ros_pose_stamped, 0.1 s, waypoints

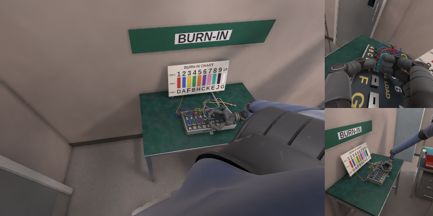R 424 -667 79, 50 85 -16, 83 -42 36, 14, tips 0 -19 158, 15 17 160, -15 17 160. Base. Head -35 50. Camera 115 -56 954, 53 -36 -77, -57 -82 0
pose: {position: {x: 0.4244, y: -0.6668, z: 0.0786}, orientation: {x: -0.580, y: -0.495, z: -0.612, w: 0.209}}
gripper: {position: 0.0136}
thumb: {thumb_x: 0.0000, thumb_y: -0.0187, thumb_z: 0.1583}
index: {index_x: 0.0152, index_y: 0.0174, index_z: 0.1602}
middle: {middle_x: -0.0152, middle_y: 0.0172, middle_z: 0.1599}
base: {forward: 0.0000, left: 0.0000, turn_left: 0.000}
head: {pan: -0.610, tilt: 0.874}

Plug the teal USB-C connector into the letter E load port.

pose: {position: {x: 0.4161, y: -0.6775, z: 0.0852}, orientation: {x: -0.586, y: -0.486, z: -0.614, w: 0.207}}
gripper: {position: 0.0150}
thumb: {thumb_x: 0.0000, thumb_y: -0.0186, thumb_z: 0.1584}
index: {index_x: 0.0152, index_y: 0.0177, index_z: 0.1600}
middle: {middle_x: -0.0152, middle_y: 0.0176, middle_z: 0.1596}
base: {forward: 0.0003, left: 0.0006, turn_left: 0.000}
head: {pan: -0.607, tilt: 0.873}
